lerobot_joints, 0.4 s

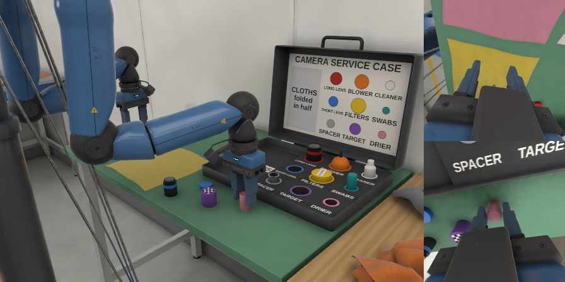R joints 23 -14 114 0 -100 -23, 329 -319 35, 0 0 -100, 1 -100 0, 31. L joints -8 -13 126 0 -113 98, 336 180 104, 0 0 -100, 100 0 0, 51. Torso joints 736. Base. Camera -256 -894 498, 61 71 -36, 74 -67 -6
{"right_j1.pos": 22.8, "right_j2.pos": -13.6, "right_j3.pos": 113.8, "right_j4.pos": 0.1, "right_j5.pos": -100.3, "right_j6.pos": -23.4, "right_grip.pos": 33, "left_j1.pos": -7.7, "left_j2.pos": -13.5, "left_j3.pos": 126.2, "left_j4.pos": 0.2, "left_j5.pos": -112.8, "left_j6.pos": 97.7, "left_grip.pos": 54, "t1.pos": 735.7, "forward.pos": 0.0, "left.pos": 0.0, "turn_left.pos": 0.0}

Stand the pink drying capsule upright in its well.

{"right_j1.pos": 22.9, "right_j2.pos": -13.4, "right_j3.pos": 114.5, "right_j4.pos": 0.2, "right_j5.pos": -101.2, "right_j6.pos": -23.5, "right_grip.pos": 0, "left_j1.pos": -7.7, "left_j2.pos": -13.5, "left_j3.pos": 126.2, "left_j4.pos": 0.2, "left_j5.pos": -112.8, "left_j6.pos": 97.7, "left_grip.pos": 54, "t1.pos": 735.8, "forward.pos": 0.0, "left.pos": 0.0, "turn_left.pos": 0.0}
